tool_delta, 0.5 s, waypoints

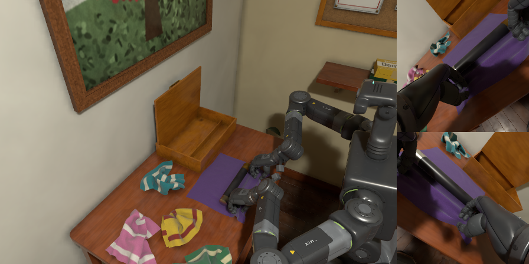R 272 968 900, -1 100 1, -91 -2 42, 11, tips 15 35 124, 20 61 125, 4 61 125, -12 57 122, -28 59 109. L 169 968 729, -1 100 1, 80 2 -60, 9, tips 15 -33 124, 20 -56 125, 4 -58 125, -12 -53 122, -27 -54 109. Camera 982, 0 62 78, 100 0 0

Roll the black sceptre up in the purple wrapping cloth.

R500500501500499499489t504536482i499479492m501489495r500499500l501499500 L500500501501500501491t505462482i499522491m501512496r500502500l500502500
